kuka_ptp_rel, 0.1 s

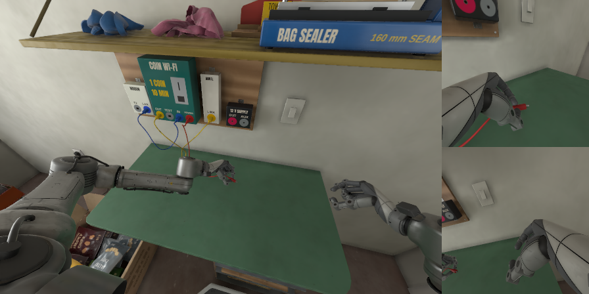R joints 6 93 -46 138 -13 -27 150, 481 -270 211, 25 70 -67, 94 -33 0, 14, tips 16 29 122, 18 72 124, 7 47 80, -11 44 71. L joints 44 54 -80 107 8 -16 99, 580 69 56, -7 -59 -80, -93 32 -15, 0, tips 18 -39 122, 19 -61 124, 7 -49 67, -11 -47 60. Torso joints 780. Base. Head 13 42. Camera 136 18 665, 72 17 -67, 23 -97 0

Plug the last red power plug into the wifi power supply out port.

R: GRIP(14.7)
L: PTP_REL {A1 -1.72, A2 1.14, A3 1.27, A4 2.80, A5 -3.74, A6 -0.27, A7 -2.19}
L: GRIP(0.0)
L: SET_thumb({thumb_x 0.9, thumb_y -3.6, thumb_z -1.5})
L: SET_index({index_x 1.0, index_y 2.0, index_z -1.0})
